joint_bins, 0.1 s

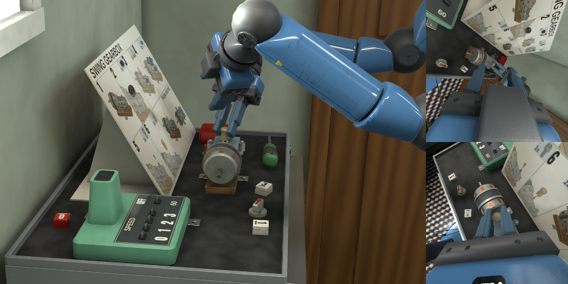R joints -4 30 69 39 -85 110, 652 -39 105, 18 64 -75, 96 -26 1, 19. L joints 6 27 97 42 -96 41, 646 130 239, 40 -63 -67, 36 -57 74, 52. Torso joints 845. Base. Camera 428 1333 596, 17 -92 -35, -98 -18 2

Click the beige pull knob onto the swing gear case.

128 128 127 128 129 127 0 128 128 128 128 128 128 141 128 128 128 128
